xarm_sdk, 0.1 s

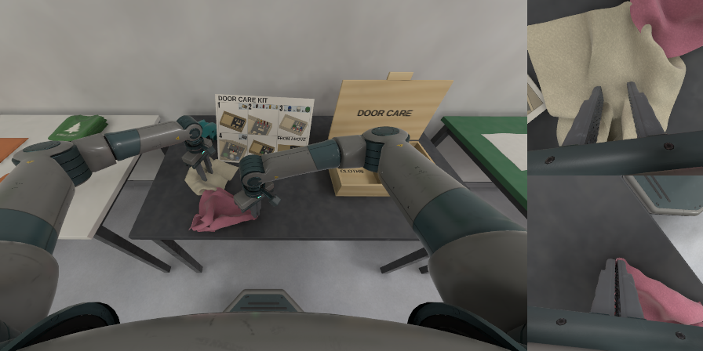R 456 32 29, 1 1 -100, -64 77 0, 3. L 655 257 14, 0 0 -100, -91 42 0, 36. Base. Head 0 52. Camera 129 1 682, 62 0 -79, 0 -100 0
right.set_servo_cartesian([455.8, 31.8, 28.7, -180.0, 0.8, -140.1])
right.set_gripper_position(18)
left.set_servo_cartesian([654.6, 256.6, 14.0, -179.9, -0.1, -114.8])
left.set_gripper_position(240)
base.move(0.0, 0.0, 0.0)
head.move(0.0, 51.9)

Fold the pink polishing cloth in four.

right.set_servo_cartesian([452.9, 27.6, 27.8, -179.9, -0.1, -140.1])
right.set_gripper_position(36)
left.set_servo_cartesian([654.6, 259.1, 5.7, -180.1, 0.3, -115.3])
